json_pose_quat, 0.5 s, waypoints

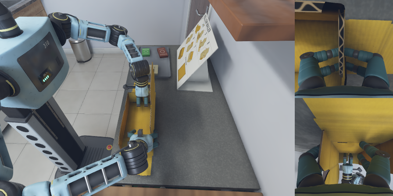R 492 -124 892, 1 73 -68, -100 -4 -6, 72, tips 19 -44 131, 19 44 131, -19 44 131, -19 -44 131. L 458 94 854, 1 -1 -100, -7 100 -1, 0, tips 19 5 108, 19 -9 108, -19 -7 107, -19 8 107. Base. Camera 564 -476 1494, -10 69 -72, 99 11 -4
{"right": {"position": [0.492, -0.124, 0.892], "rotation": [0.295, -0.670, 0.625, 0.270], "gripper": 0.072, "thumb": [0.019, -0.044, 0.131], "index": [0.019, 0.044, 0.131], "middle": [-0.019, 0.044, 0.131], "ring": [-0.019, -0.044, 0.131]}, "left": {"position": [0.458, 0.094, 0.854], "rotation": [0.004, -0.033, 0.999, -0.004], "gripper": 0.000, "thumb": [0.019, 0.005, 0.108], "index": [0.019, -0.009, 0.108], "middle": [-0.019, -0.007, 0.107], "ring": [-0.019, 0.008, 0.107]}, "base": [0.000, 0.000, 0.000]}

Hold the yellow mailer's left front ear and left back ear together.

{"right": {"position": [0.491, -0.125, 0.886], "rotation": [0.296, -0.674, 0.622, 0.267], "gripper": 0.070, "thumb": [0.019, -0.045, 0.131], "index": [0.019, 0.042, 0.132], "ring": [-0.019, -0.037, 0.131]}, "left": {"position": [0.455, 0.095, 0.861], "rotation": [0.001, -0.032, 0.999, -0.002], "gripper": 0.023, "thumb": [0.018, 0.019, 0.108], "index": [0.019, -0.022, 0.108], "middle": [-0.019, -0.019, 0.108], "ring": [-0.019, 0.022, 0.108]}}
